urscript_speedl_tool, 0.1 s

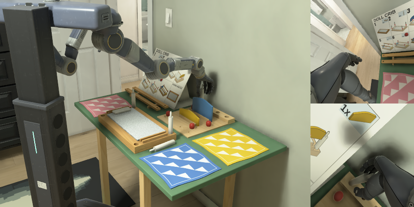R 269 687 1746, -1 100 0, 66 1 75, 46, tips 15 16 124, 21 78 125, 3 78 125, -13 78 121, -28 79 109. L -298 446 1864, 0 100 2, -37 2 -93, 96, tips 15 12 123, 21 -106 124, 4 -106 125, -13 -107 122, -28 -104 102. Base. Camera 783, 0 40 92, 100 0 0

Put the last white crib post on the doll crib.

speedl(in_tool([0.006, 0.006, 0.035, 0.00, 0.00, 0.00]), a=5) # right
rq_move(132) # right
set_thumb([0.000, 0.000, 0.000]) # right
set_index([0.000, 0.000, 0.000]) # right
set_middle([0.000, 0.000, 0.000]) # right
set_ring([0.000, 0.000, 0.000]) # right
set_little([0.000, 0.000, 0.000]) # right
speedl(in_tool([0.000, 0.000, 0.000, 0.00, 0.00, 0.00]), a=5) # left
rq_move(0) # left
set_thumb([0.000, 0.000, 0.000]) # left
set_index([0.000, 0.000, 0.000]) # left
set_middle([0.000, 0.000, 0.000]) # left
set_ring([0.000, 0.000, 0.000]) # left
set_little([0.000, 0.000, 0.000]) # left
set_base([0.000, 0.000, 0.00])
